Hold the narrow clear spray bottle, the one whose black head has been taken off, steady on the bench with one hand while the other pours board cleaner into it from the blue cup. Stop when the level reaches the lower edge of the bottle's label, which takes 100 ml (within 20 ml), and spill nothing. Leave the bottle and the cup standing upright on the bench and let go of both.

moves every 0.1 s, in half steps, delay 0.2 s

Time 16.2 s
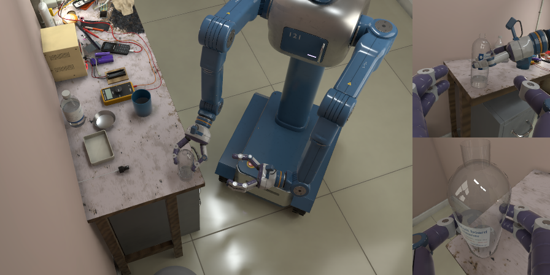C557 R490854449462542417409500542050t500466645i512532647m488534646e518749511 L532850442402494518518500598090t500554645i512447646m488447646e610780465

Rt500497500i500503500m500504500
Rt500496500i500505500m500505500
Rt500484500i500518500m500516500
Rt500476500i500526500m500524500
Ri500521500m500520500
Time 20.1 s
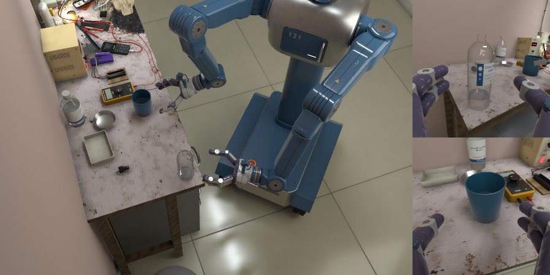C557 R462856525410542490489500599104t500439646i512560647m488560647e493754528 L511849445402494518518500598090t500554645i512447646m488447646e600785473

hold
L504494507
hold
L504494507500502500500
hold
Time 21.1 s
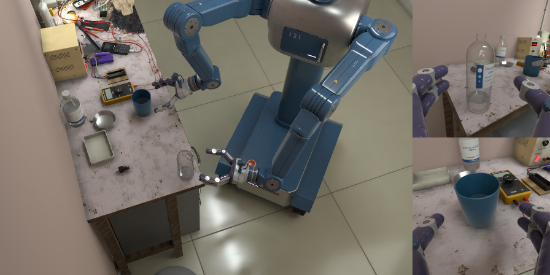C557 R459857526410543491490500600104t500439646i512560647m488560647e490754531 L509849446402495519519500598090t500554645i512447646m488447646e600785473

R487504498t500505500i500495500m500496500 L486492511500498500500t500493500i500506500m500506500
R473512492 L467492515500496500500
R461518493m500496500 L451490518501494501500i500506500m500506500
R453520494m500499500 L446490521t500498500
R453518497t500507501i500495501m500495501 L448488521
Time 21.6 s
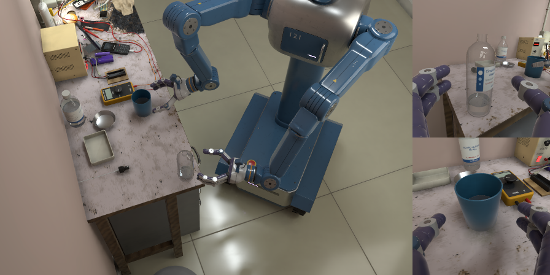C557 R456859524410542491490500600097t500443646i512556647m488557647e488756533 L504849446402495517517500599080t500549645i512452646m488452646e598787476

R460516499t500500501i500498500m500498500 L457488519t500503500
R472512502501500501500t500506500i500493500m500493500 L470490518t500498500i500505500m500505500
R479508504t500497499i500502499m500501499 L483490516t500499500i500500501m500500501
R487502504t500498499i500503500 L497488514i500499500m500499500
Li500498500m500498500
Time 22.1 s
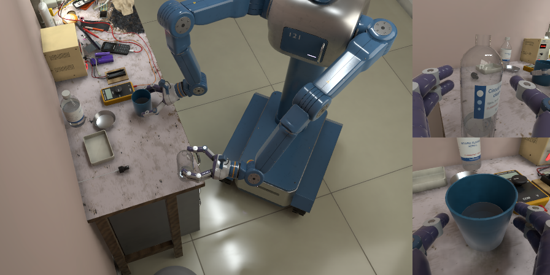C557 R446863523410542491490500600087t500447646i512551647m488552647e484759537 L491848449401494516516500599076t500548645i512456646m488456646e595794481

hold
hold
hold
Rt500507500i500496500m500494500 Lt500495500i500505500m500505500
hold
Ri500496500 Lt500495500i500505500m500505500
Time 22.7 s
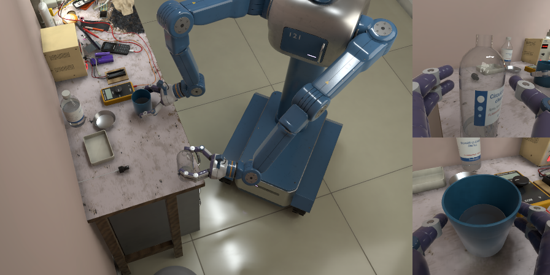C557 R445864523410542491490500600093t500444646i512555647m488554646e484760538 L490848449401494516516500599077t500547645i512454647m488454647e595795481

Rt500502500i500496500m500494500 Lt500495500i500505500m500505500
Ri500496500m500494500 Lt500495500i500505500m500505500
Rt500501500i500496500 Lt500495500i500505500m500505500
Rt500502500i500495500m500495500 Lt500495500i500505500m500505500
Rt500503500i500495500m500499500 Lt500495500i500505500m500505500
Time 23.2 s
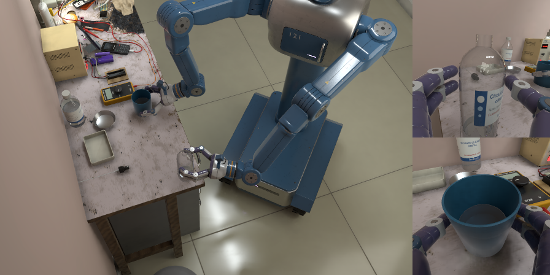C557 R445864523410542491490500600079t500450646i512548647m488545646e484760538 L490848449401494516516500599061t500539645i512462647m488462647e595795481

Rt500504500i500495500 Lt500495500i500505500m500505500
Ri500495500 Lt500501500i500505500m500505500
Rt500503500i500495500 Lt500496499i500503499m500503499
Rt500504500i500500499 Lt500487497i500508498m500508498
Rt500501500i500499500m500499500 Lt500479495i500512497m500512497
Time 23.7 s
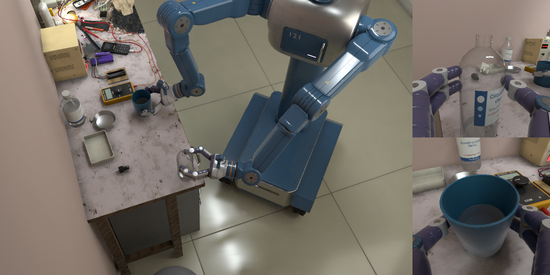C557 R445864523410542491490500600072t500454646i512543647m488544646e484760538 L490848449401494516516500599053t500537646i512467647m488467647e595795481

Rt500508500i500494500m500493500 Lt500478494i500514497m500514497
Rt500515498i500487499m500487499 Lt500479495i500515497m500515497
Rt500521497i500482498m500484499
hold
Rt500522496i500481497m500483498
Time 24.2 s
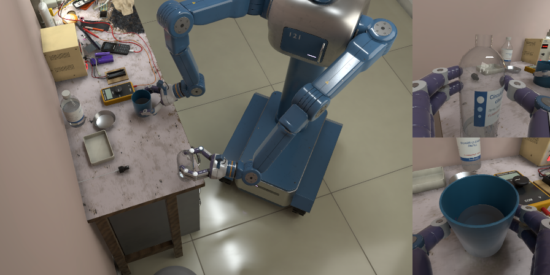C557 R445864523410542491490500600067t500457646i512541647m488541646e484760538 L490848449401494516516500599050t500534645i512467646m488467646e595795481

hold
hold
R500482506
R500466506
R501450504
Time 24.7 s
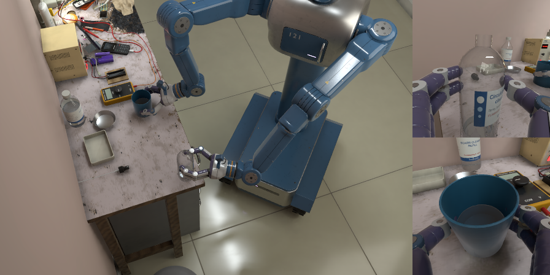C557 R445864523410542491490500600066t500457645i512541647m488541647e484759539 L490848449401494516516500599050t500534645i512467646m488467646e595795481

R501440501500498500500
R502436493501490501500
R505440485503482503500
R508452476506474503500
R508462471506470503500
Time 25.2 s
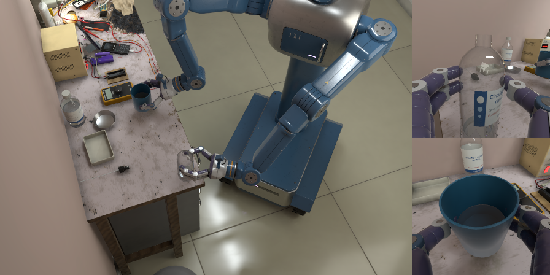C557 R446850520410542487486499599066t500457645i512541647m488541647e479749553 L490848449401494516516500599050t500534645i512467646m488467646e595795481

R509470466506468503500
R509476469503468503500
R511480468504466502500
R509482469504466502500
R509484469504466502500
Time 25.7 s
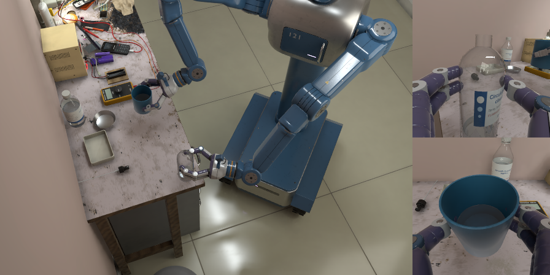C557 R449843510416541466460495592066t500457645i512541647m488541647e475749569 L490848449401494516516500599050t500534645i512467646m488467646e595795481

R508484471504468502500
R508484471506468503500
R508484473506466503500
R508486473504466502500
R506484475504466502500
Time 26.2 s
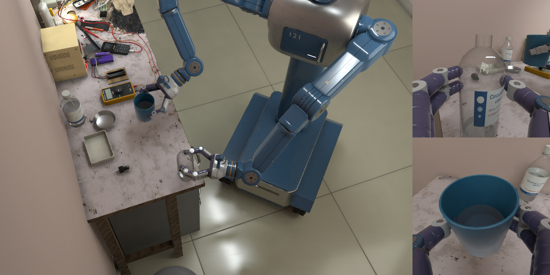C557 R452840498427542445436490576066t500457645i512541647m488541647e473753583 L490848449401494516516500599050t500534645i512467646m488467646e595795481

R506484478504468502500
R506484478504468502500
R509486478504468502500
R508484476504466502500
R509482475506466503500
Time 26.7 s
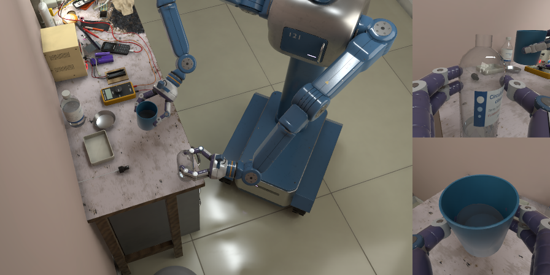C557 R455837488445543429418486555066t500457645i512541647m488541647e473758592 L490848449401494516516500599050t500534645i512467646m488467646e595795481

R508482476506468503500
R509482475507468502500
R511482473508466503500
R513482474507468504500
R515482472508468506500
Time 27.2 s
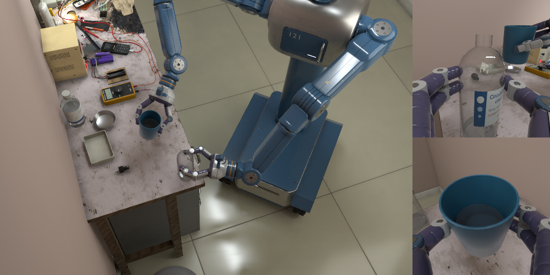C557 R458836476468547418405482527066t500457645i512541647m488541647e474751585 L490848449401494516516500599050t500534645i512467646m488467646e595794481

R516482471510470507500
R518482469511472512500
R521484469511474514500
R523486472512476516500
R525486477514482520500
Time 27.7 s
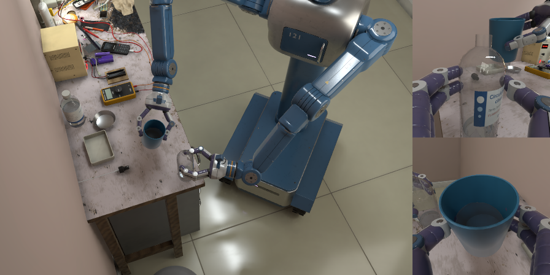C557 R463833465488552416403474498066t500457645i512541647m488541647e479740570 L490848449401494516516500599050t500534645i512467646m488467646e595794481

R523486484513488523500
R523486492511492523500
R520488498508496523500
R518490502506498521500
R516490502506500521500
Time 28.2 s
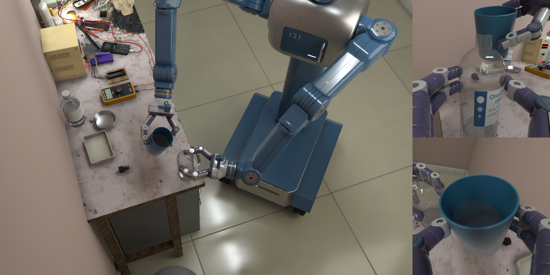C557 R468831458489560420411459481066t500457645i512541647m488541647e487731558 L490848449401494516516500599050t500534645i512467646m488467646e595795481

R514490503507500519500
R513490505505502514500
R510492505504502513500
R507494504504500510500
R505494506503500509500
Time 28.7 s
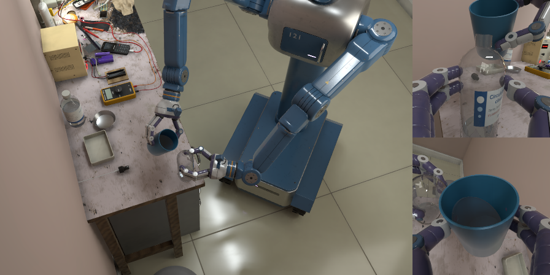C557 R471830457479562424419446478066t500457645i512541647m488541647e493726551 L490848449401494516516500599050t500534645i512467646m488467646e595795481

R505494506503500506500
hold
hold
hold
hold
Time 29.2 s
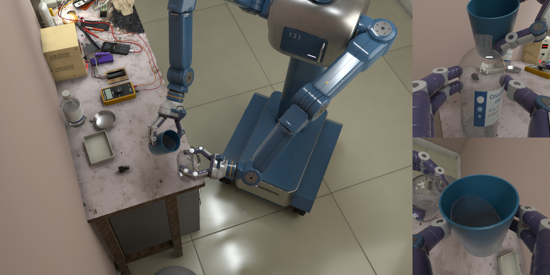C557 R472830456476562425422442477066t500457645i512541647m488541647e495725549 L490848449401494516516500599050t500534645i512467646m488467646e595795481

hold
hold
R501494504
hold
hold
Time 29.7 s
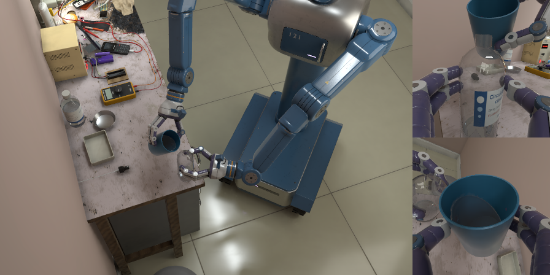C557 R472830456476562425422442477066t500457645i512541647m488541647e496725549 L490848449401494516516500599050t500534645i512467646m488467646e595794481

hold
hold
hold
hold
hold
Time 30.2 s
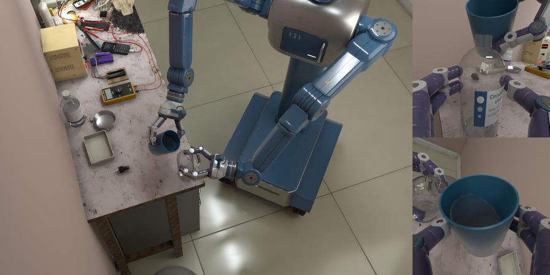C557 R472829456476562425422442477066t500457645i512541647m488541647e496725548 L490848449401494516516500599050t500534645i512467646m488467646e595795481

hold
hold
R501496507500500503500
R503496509
R504496507501502504500
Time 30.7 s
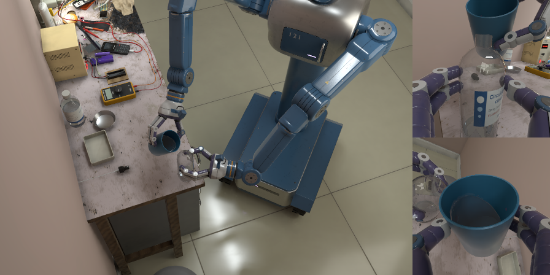C557 R472829456476562425422442477066t500457645i512541647m488541647e496725548 L490848449401494516516500599050t500534645i512467646m488467646e595795481

R504494504501502504500
R507494502503500506500
R508496503504500507500
R508496503504502507500
R508496503503502509500
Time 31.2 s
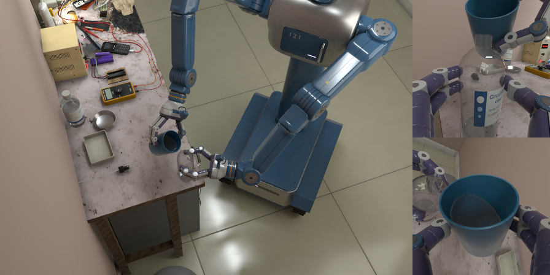C557 R473829455473562427424439476066t500457645i512541647m488541647e499723545 L490848449401494516516500599050t500534645i512467646m488467646e595795481

R508494503503502509500
R507496504504500510500
R506496503503500509500
R504496502503500509500
R503496503504500507500
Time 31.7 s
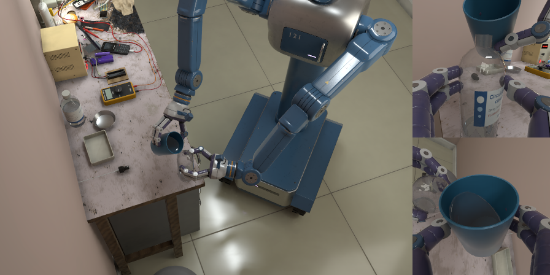C557 R475829455468563429429435475066t500457645i512541647m488541647e504722541 L490848449401494516516500599050t500534645i512467646m488467646e595795481

R504496504503500506500
R504496504501500504500
R503498503501500504500
R500498503501500504500
R500496503501500504500
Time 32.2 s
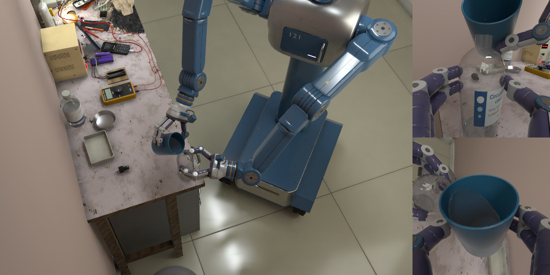C557 R476829455465562430432432473066t500457645i512541647m488541647e508721538 L490848449401494516516500599050t500534645i512467646m488467646e595795481

R501496504
hold
hold
hold
hold
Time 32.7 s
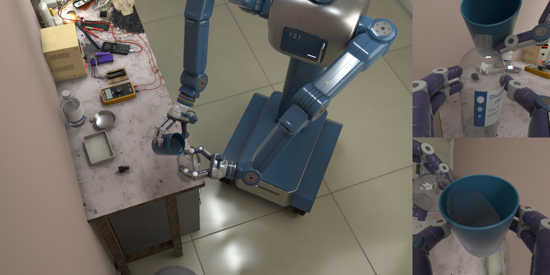C557 R476829455463562431434430472066t500457645i512541647m488541647e509721537 L490848449401494516516500599050t500534645i512467646m488467646e595795481

hold
hold
hold
hold
R501496504500502503500
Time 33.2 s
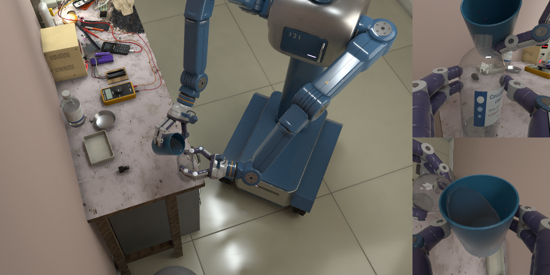C557 R476829455463562431434430472066t500457645i512541647m488541647e509721537 L490848449401494516516500599050t500534645i512467646m488467646e595795481

R501496504501502504500
R504496504503500506500
R504496504
R503496506501500504500
R503496506501500504500
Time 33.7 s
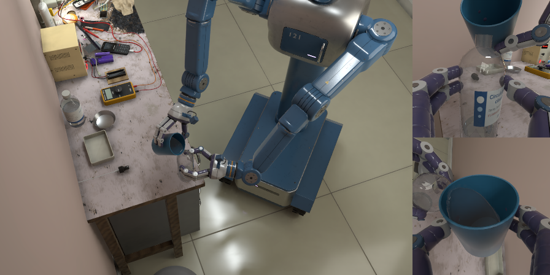C557 R476829455461562432436429472066t500457645i512541647m488541647e511720536 L490848449401494516516500599050t500534645i512467646m488467646e595794481

R501496504501500504500
R501494504501500504500
R501494504503500506500
R501494504503500506500
R500496503501500507500
